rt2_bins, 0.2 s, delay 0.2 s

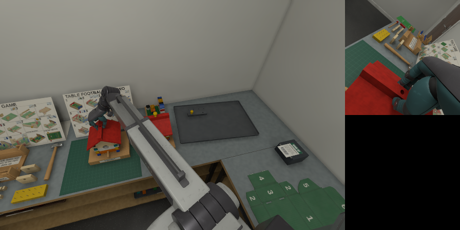R 716 120 222, -1 0 -100, 38 93 0, 15, tips 15 32 122, 24 62 123, 7 62 122, -8 29 64, -17 31 56. Base. Head -36 46. Camera 20 125 912, 56 -40 -72, -58 -81 0

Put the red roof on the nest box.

0 128 128 126 128 128 128 254 127 127 128 128 129 128 128 129 128 128 128 128 128 128 128 128 128 128 128 128
